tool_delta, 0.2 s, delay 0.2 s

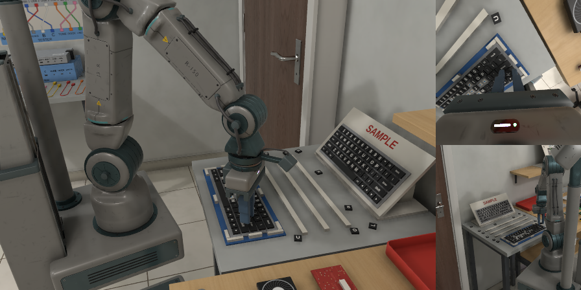R 40 470 622, 0 100 -1, -40 0 -92, 16. Base. Camera 518, -2 44 90, 100 5 0

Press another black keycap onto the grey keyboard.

R468436506500499585496 B500500500
